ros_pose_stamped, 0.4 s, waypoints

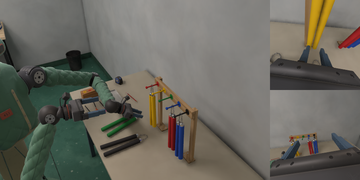R 757 39 603, 65 76 -7, 76 -64 13, 110. L 691 509 174, 69 53 -49, 61 -79 0, 34. Camera 1360 -663 1288, -42 71 -56, 88 48 -6
right_pose: {position: {x: 0.7572, y: 0.0388, z: 0.6032}, orientation: {x: -0.644, y: -0.349, z: -0.635, w: 0.245}}
right_gripper: {position: 0.1100}
left_pose: {position: {x: 0.6912, y: 0.5092, z: 0.1736}, orientation: {x: -0.817, y: -0.280, z: -0.477, w: 0.163}}
left_gripper: {position: 0.0340}

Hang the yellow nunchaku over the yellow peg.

right_pose: {position: {x: 0.7573, y: 0.0388, z: 0.6032}, orientation: {x: -0.643, y: -0.349, z: -0.636, w: 0.245}}
left_pose: {position: {x: 0.6847, y: 0.5406, z: 0.1459}, orientation: {x: -0.818, y: -0.280, z: -0.476, w: 0.163}}
